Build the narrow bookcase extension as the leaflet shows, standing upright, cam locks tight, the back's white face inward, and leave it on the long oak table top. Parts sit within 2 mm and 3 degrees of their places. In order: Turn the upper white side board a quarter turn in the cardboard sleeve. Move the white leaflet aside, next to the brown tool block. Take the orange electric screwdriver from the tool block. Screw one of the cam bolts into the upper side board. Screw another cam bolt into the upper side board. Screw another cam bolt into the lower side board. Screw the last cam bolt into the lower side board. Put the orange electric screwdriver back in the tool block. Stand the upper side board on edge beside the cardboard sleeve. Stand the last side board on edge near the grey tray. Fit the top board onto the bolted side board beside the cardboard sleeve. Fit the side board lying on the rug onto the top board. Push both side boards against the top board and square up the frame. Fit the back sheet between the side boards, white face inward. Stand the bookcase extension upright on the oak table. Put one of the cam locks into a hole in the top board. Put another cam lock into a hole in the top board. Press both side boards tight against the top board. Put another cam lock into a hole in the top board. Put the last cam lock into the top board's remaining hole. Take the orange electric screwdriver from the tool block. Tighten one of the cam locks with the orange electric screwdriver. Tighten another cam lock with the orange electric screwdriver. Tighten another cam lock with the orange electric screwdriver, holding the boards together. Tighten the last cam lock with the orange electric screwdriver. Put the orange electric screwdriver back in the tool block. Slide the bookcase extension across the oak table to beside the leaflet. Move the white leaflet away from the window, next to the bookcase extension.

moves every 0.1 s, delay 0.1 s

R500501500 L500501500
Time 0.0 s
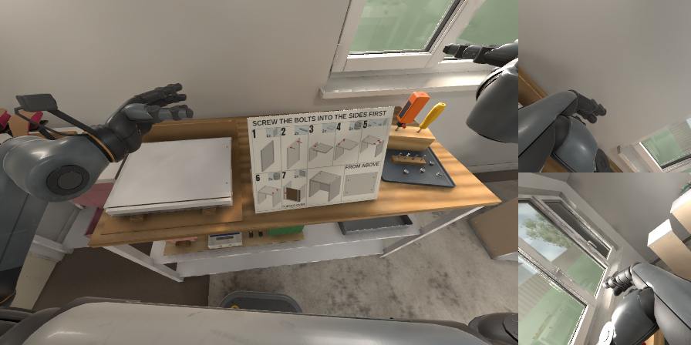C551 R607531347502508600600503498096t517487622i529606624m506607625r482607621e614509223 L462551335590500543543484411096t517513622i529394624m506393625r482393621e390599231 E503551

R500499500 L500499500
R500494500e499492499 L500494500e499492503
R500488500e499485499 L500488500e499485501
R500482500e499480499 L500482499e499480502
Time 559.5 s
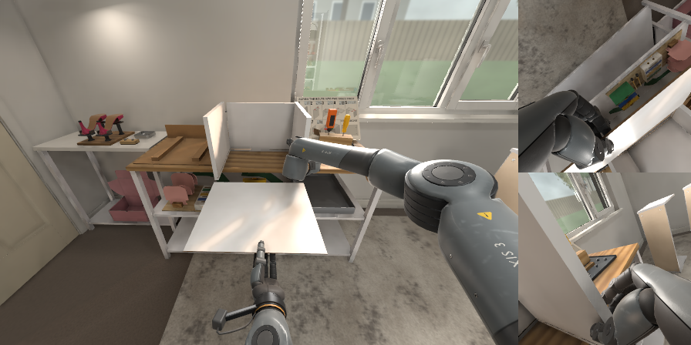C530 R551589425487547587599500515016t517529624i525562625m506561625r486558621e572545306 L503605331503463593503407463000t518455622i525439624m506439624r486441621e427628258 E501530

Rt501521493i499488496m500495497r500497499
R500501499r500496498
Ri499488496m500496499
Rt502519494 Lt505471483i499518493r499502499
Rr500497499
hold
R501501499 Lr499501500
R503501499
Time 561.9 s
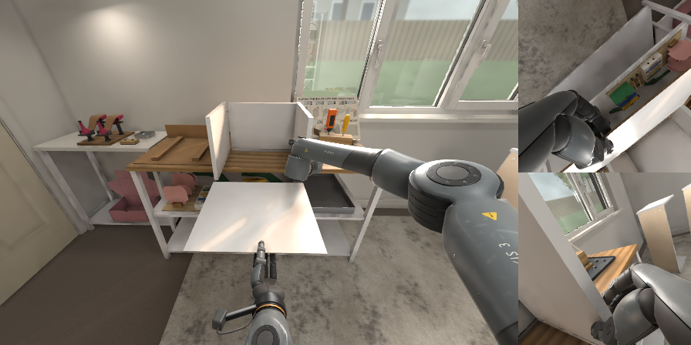C530 R553590425487547587599499515013t517531623i525561625m506560624r487557621e574545306 L503605331503463593503407463000t517455622i525439624m506439624r486440621e427628258 E501530

Lr499502499
Lr499502499
Lr499502499
R498501498 Lr499501500
R498501495 Lr499501500
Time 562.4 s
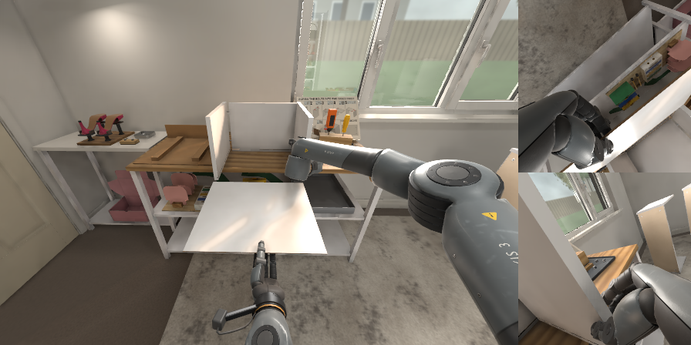C530 R553590425487547587599499515013t517531623i525561625m506560624r487557621e574545306 L503605331503463593503407463000t517455622i525439624m506439624r486440620e427628258 E501530

R497501493500500500500t501519494m500497499r500496498 Lr499501500
R497501493 Lr499502499
R497500493 Lr499502499
R497500492499500501500 Lr499502500
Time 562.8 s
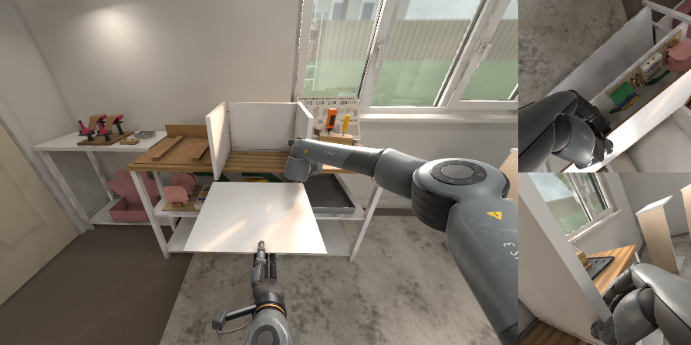C530 R553590423488547588599499514013t518531624i525562625m506560624r487557621e575544305 L503605331503463593503407463000t517455622i525439624m506439624r486440621e427628258 E501530

R497501493 L500500499r499501500
R498501496500500500500 Lr499501500
R498501498 Lr499502499
Lr499502499
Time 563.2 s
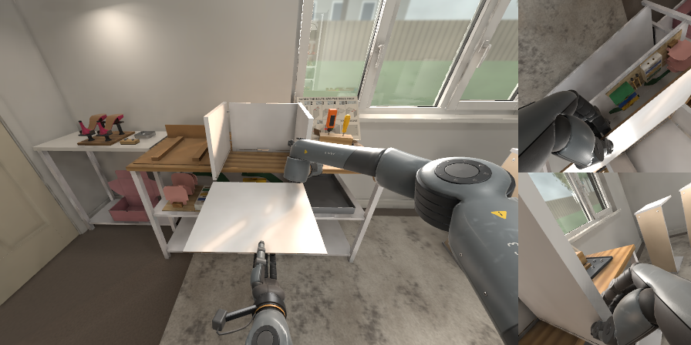C530 R552590422488547588599499514014t518531624i525561625m506560624r487557621e575543305 L503605331503463593503407463000t517455622i525439624m506439624r486440621e427628258 E501530

Lr499502499
Lr499501500
Lr499501500
R498501499 Lr499501500
R497501499500501501500 Lr499502500
R496501500 Lr499502499
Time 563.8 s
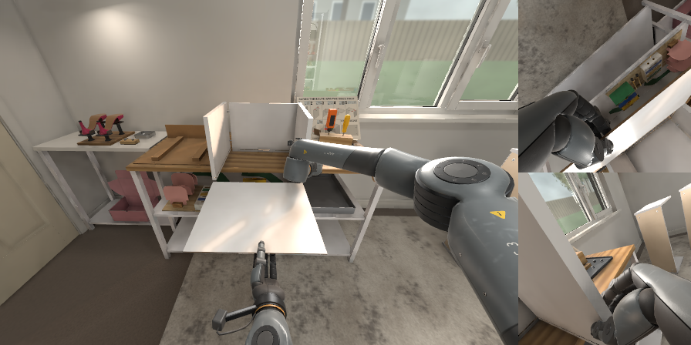C530 R552590422488547588599499513014t518531624i525561625m506560624r487557621e575543305 L503605331503463593503407463000t517455622i525439624m506439624r486440621e427628258 E501530

R495501500500501500500 Lt506471483r499502499
R495501500 Lr499502499
Lr499501500
Lr499501500
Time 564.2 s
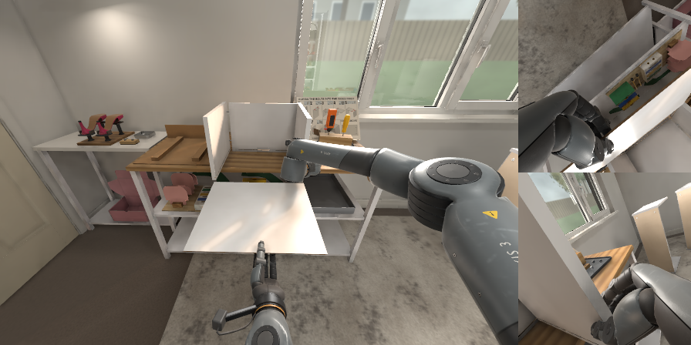C530 R550590422490547588599500512013t517531624i525561625m506560624r487557621e573544306 L503605331503463593503407463000t518455622i525439624m506439624r486441620e427628258 E501530

Lr499501500
Lr499501500
Lr499501500
Lr499501500
L496501503502501500500r499502500
L491501507502503500500r499502499
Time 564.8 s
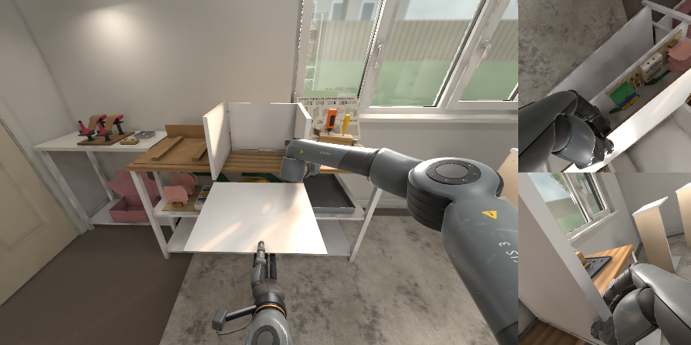C530 R550590422490547588599500512014t517531624i525561625m506560624r487557621e573544306 L503605331503463593503407463000t518455622i525439624m506439624r486440621e427628258 E501530

L488501510502504500500t505471483r499502499
L487501511502504500500r499502499
L489502511502504500500r499501500
L491502511502503500500r499501500
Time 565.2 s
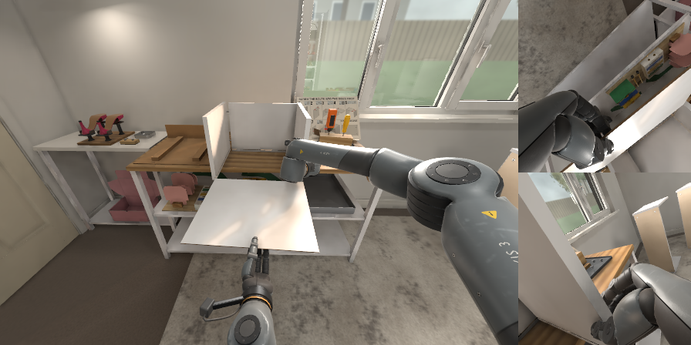C530 R550590422490547588599500512014t517531624i525561625m506560624r487557621e573544306 L498605335509462592500407462000t518455622i525439624m506439624r486441621e420625258 E501530

L494501512502502500500r499501500
L498500512r499501500
L500500512r499501500
L501500511501500500500m500507497r499502499
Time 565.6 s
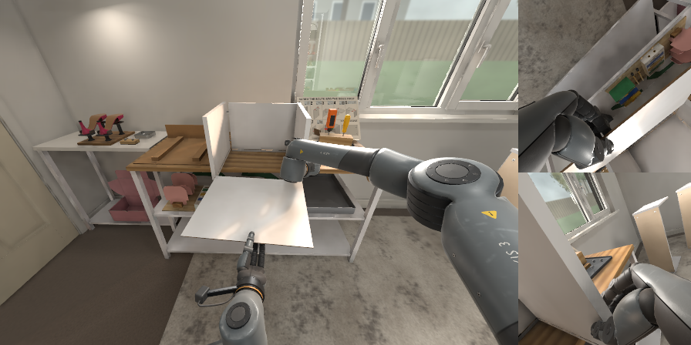C530 R550590422490547588599500512014t517531624i525561625m506560624r487557621e573544306 L496606340511462592499408462000t517455622i525439624m506439624r486440621e416623259 E501530

L501501507r499502499
Rt500518495i499487496 Lr499502499
L500500501r499501500
Lr499501500
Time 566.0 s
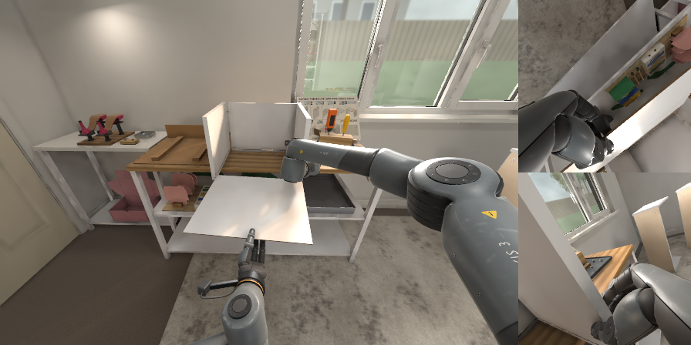C530 R550590422490547588599500512014t517531624i525561625m506560624r487557621e573544306 L496606343511463592499407463000t517455622i525439624m506439624r486441621e416623261 E501530

Lr499501500
L497500499r499501500
L494500500r499501500
L492500500502500499500r499501500
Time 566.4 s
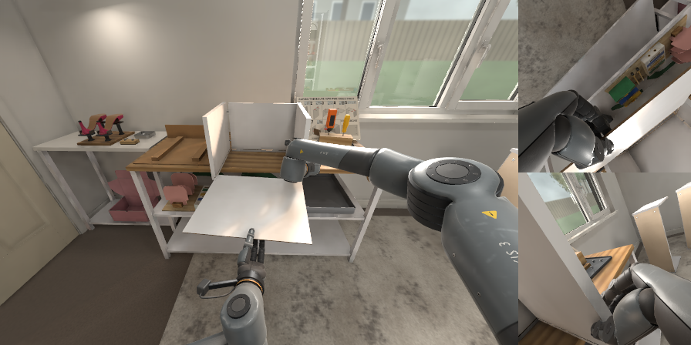C530 R550590422490547588599500512014t517531624i525561625m506560624r487557621e573544306 L496606343511463592499407463000t517455622i525439624m506439624r486440621e416622261 E501530

L491500500r499502499
L494501500r499502499
L497503500r499501500
L499503500r499501500
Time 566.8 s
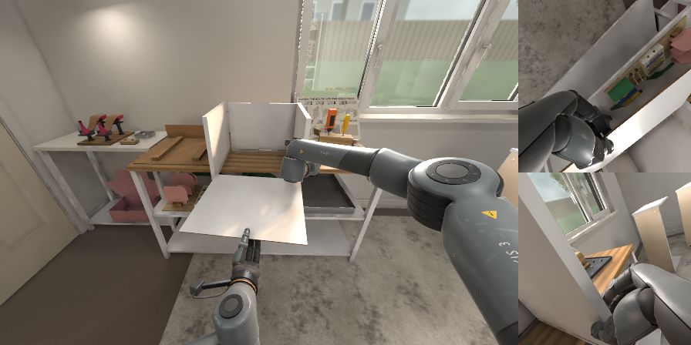C530 R550590422490547588599500512014t517531624i525561625m506560624r487557621e573544306 L493606343511462592498407462000t518455622i525439624m506439624r486441620e413621259 E501530

L499503500r499501500
L500503500r499501500
L500503500r499501500
Lr499501500
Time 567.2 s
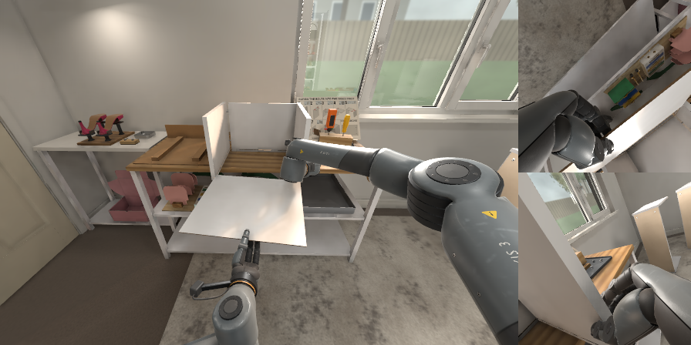C530 R550590422490547588599500512014t517531624i525561625m506560624r487557621e573544306 L492607343511462592498407462000t518455622i525439624m506439624r486440621e412621259 E501530

Lr499502499
Lr499502499
Lr499502500
Lr499501500
